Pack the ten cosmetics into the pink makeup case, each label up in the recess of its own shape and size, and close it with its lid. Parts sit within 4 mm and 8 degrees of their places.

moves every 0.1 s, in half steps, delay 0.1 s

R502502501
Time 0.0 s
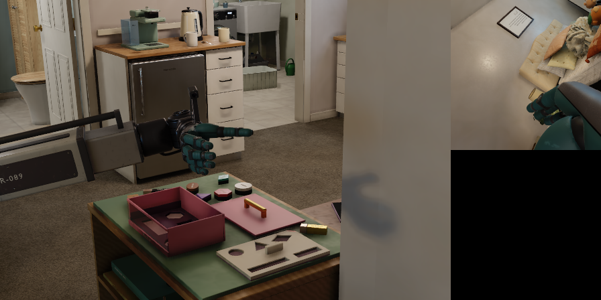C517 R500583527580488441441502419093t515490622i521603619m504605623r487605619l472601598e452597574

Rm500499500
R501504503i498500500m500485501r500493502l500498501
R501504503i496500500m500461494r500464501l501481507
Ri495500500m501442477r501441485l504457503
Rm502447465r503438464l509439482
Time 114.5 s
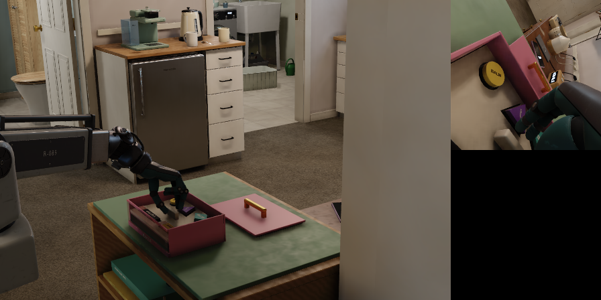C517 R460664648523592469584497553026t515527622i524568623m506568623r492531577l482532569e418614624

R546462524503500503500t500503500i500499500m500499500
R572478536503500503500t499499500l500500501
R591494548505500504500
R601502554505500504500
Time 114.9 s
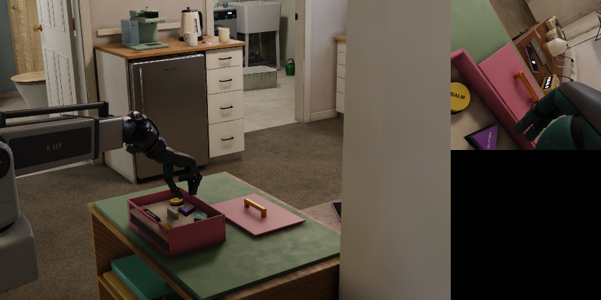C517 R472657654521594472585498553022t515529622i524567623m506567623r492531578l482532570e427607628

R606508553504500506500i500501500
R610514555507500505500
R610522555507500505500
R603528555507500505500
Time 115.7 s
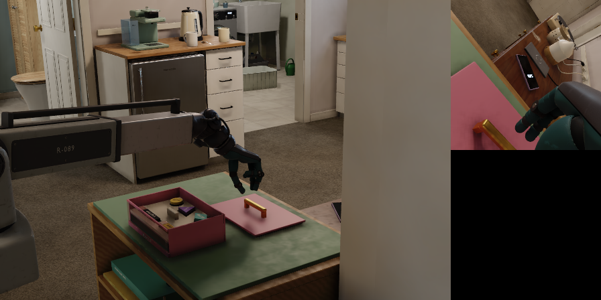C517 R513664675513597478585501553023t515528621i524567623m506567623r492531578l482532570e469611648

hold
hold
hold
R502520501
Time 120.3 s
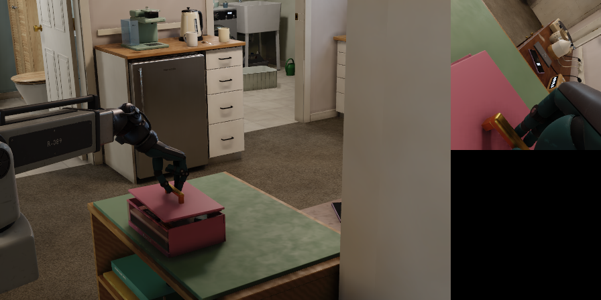C517 R462651648513597479583500555010t516535622i523560622m506559623r492529564l483531557e423600618

R495512507493492502500t499511496
R496510505496494500500
R498510506
R500510506
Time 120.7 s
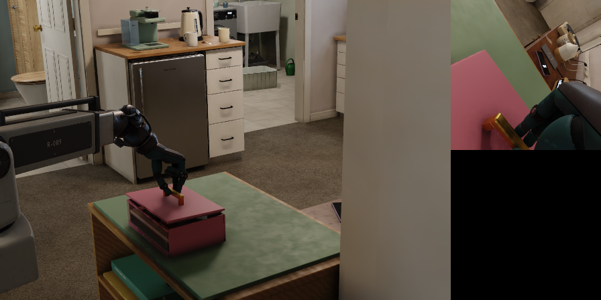C517 R461653648514596476580503559010t515535622i523560622m506559623r492529564l483531557e423601619

R503508510
R502506511
R501508509501500498500
R499510504505500498500
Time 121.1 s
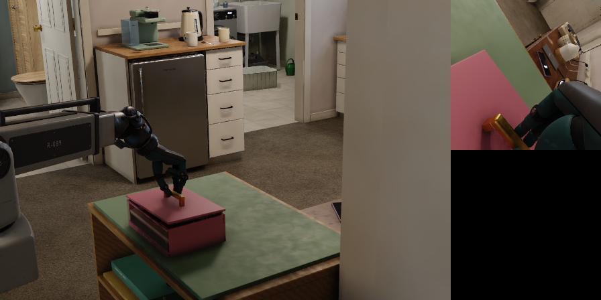C517 R461655650514596476580503559009t515535622i523560622m506559623r492529564l483531557e424602621

R499510502507500498500
R499510497505500498500
hold
R500506500
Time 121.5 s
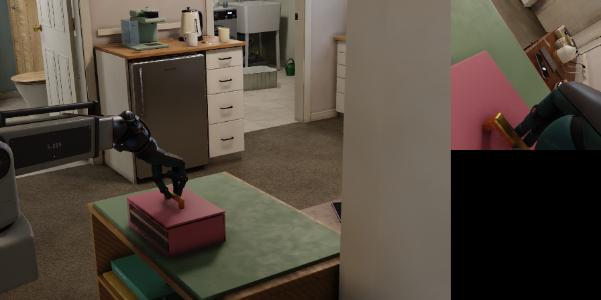C517 R461656649516597480580499559009t515535622i523560622m506559623r492529564l483531557e423604619

hold
R499504502
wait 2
Rt499505499i500498500m500497499
Rt500499500i500499500m500499500r500500501
Ri500501500m500501500r500501500
Rr500500499
Rt500499500i500501500m500501500r500500499
Ri500502500m500501500
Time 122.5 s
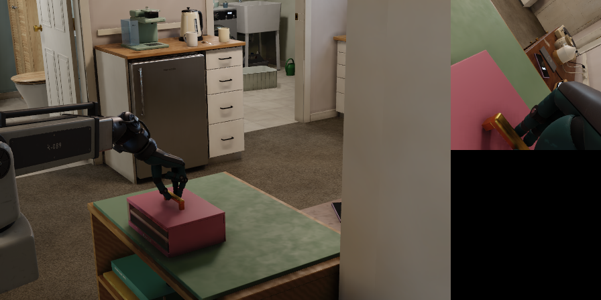C517 R461656649516597480580499559013t515533622i523562623m506561624r492529564l483531557e423605618

Rt500495500i500506500m500505500r500500501l500500501
Rt500494500i500509500m500508499r499501504l499501504
Ri500506500r499501506l500500506
R501504503t500497500i500502500l500500510
Rm500501500r500499507l500500506
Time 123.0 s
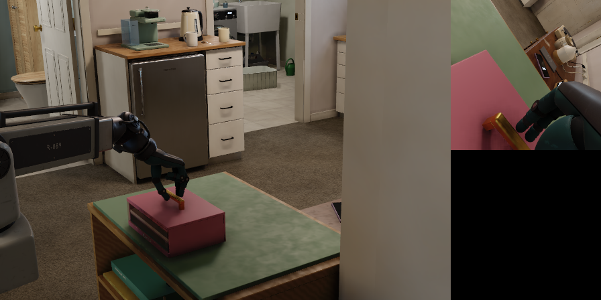C517 R461657649516597480580499560025t515528622i523569623m506568623r492530568l482532560e423605618

Rr500500506l500501504
R499502504t500496500i501503500m500503500l500500505
R499496504t500493500i501506500m500507500r499502503l500501505
R499476502t500490500i500509500m500510500
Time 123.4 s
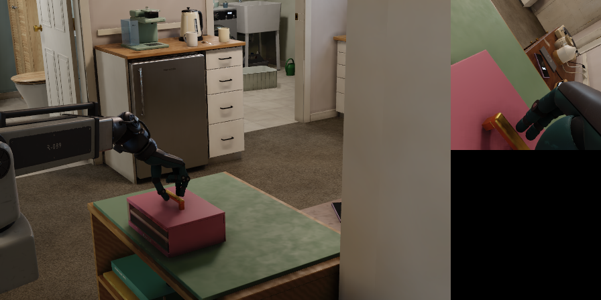C517 R461656649516597480580499560027t515526622i523569623m506569623r492530576l482532567e423605618

R499452497t500489500i500511500m500511500r500501501
R494430493t500489500i500510500m500510500
R490414488
R487412482t500496500
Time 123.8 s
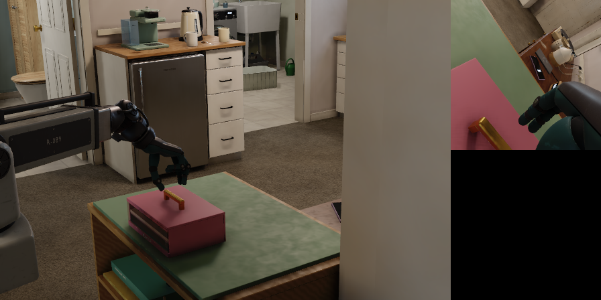C517 R460646648516597480580499560052t515514622i524581623m506581623r491531578l482532570e422596617

R484422479
R487444482
R494468489
R497486497
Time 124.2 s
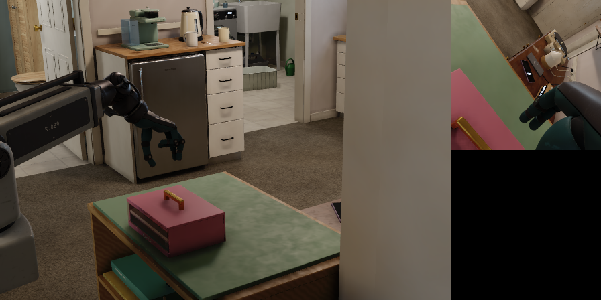C517 R457629643516597480580499560058t515511622i524584623m506585623r492531578l482532570e419582612

hold
hold
hold
hold
